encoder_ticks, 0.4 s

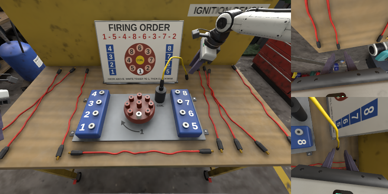R joints 103 31 -117 60 110 -59 -53, 673 -247 100, 30 12 -95, 94 -22 26, 38. L joints 109 66 -131 74 105 -110 0, 304 533 83, -64 2 -77, -3 -100 0, 38. Torso joints 374. Base. Head 0 50. Camera 147 0 488, 64 0 -77, 0 -100 0
3219,2400,712,2735,3294,1373,1443,38,3286,2800,556,2887,3241,800,2051,38,374,0,0,2048,2048,2618

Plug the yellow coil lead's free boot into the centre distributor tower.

3199,2393,719,2713,3299,1376,1430,38,3285,2799,556,2886,3241,800,2051,38,374,0,0,2048,2047,2617
